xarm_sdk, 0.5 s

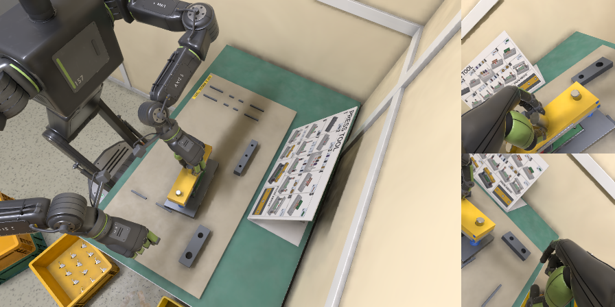R 480 -332 182, 0 0 -100, 98 21 0, 26, tips 16 19 107, 17 75 108, 6 44 74, -10 40 66, -21 39 59. L 485 -79 154, 3 -1 -100, -100 -1 -3, 18, tips 14 -29 124, 24 -63 125, 6 -61 126, -10 -43 56, -22 -42 51. Base. Camera 719 -380 972, -16 44 -88, 89 46 7
right.set_servo_cartesian([480.0, -332.3, 181.9, -179.9, 0.1, 101.8])
right.set_gripper_position(229)
right.move_thumb(15.9, 18.6, 106.5)
right.move_index(16.5, 75.5, 107.6)
right.move_middle(6.2, 43.6, 74.0)
right.move_ring(-9.9, 40.1, 65.9)
right.move_little(-21.2, 39.0, 59.3)
left.set_servo_cartesian([484.9, -78.9, 153.6, -178.5, -0.7, -89.7])
left.set_gripper_position(156)
left.move_thumb(14.5, -29.2, 124.1)
left.move_index(24.1, -62.6, 124.8)
left.move_middle(6.3, -60.9, 125.8)
left.move_ring(-10.3, -42.9, 56.3)
left.move_little(-21.8, -42.0, 51.2)
base.move(0.0, 0.0, 0.0)

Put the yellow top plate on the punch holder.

right.set_servo_cartesian([480.4, -332.5, 181.6, -179.9, 0.2, 101.8])
right.move_thumb(15.9, 18.7, 106.5)
right.move_index(16.3, 75.7, 107.5)
right.move_middle(6.2, 43.7, 74.1)
right.move_ring(-9.9, 40.2, 65.1)
right.move_little(-20.7, 39.0, 58.6)
left.set_servo_cartesian([484.7, -79.0, 151.4, -178.6, -0.6, -89.7])
left.set_gripper_position(492)
left.move_thumb(15.3, -7.6, 123.9)
left.move_index(23.9, -78.1, 125.8)
left.move_middle(6.2, -79.4, 125.7)
left.move_ring(-10.3, -40.9, 62.3)
left.move_little(-21.6, -39.5, 56.7)
